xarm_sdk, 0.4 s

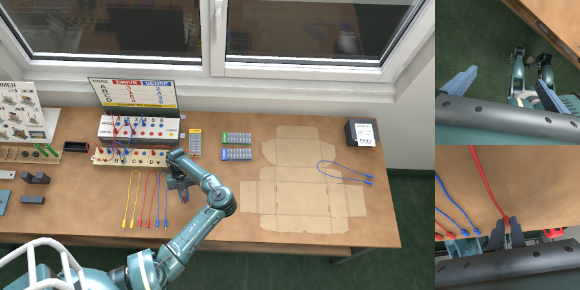R 344 -398 804, -55 6 -83, -13 -99 1, 13. L 226 271 1116, 0 0 -100, 0 -100 0, 110. Base. Camera -117 -360 2196, 42 -16 -89, -34 -94 1
right.set_servo_cartesian([343.9, -397.8, 803.6, 179.1, 33.9, -7.8])
right.set_gripper_position(97)
left.set_servo_cartesian([225.7, 270.7, 1116.2, 180.0, 0.0, 0.0])
left.set_gripper_position(850)
base.move(0.0, 0.0, 0.0)

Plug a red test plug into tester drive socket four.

right.set_servo_cartesian([417.5, -384.6, 891.2, 176.9, 7.8, -12.4])
right.set_gripper_position(0)
left.set_servo_cartesian([225.6, 270.8, 1116.2, 180.0, 0.0, 0.0])
base.move(0.1, 0.0, 0.0)
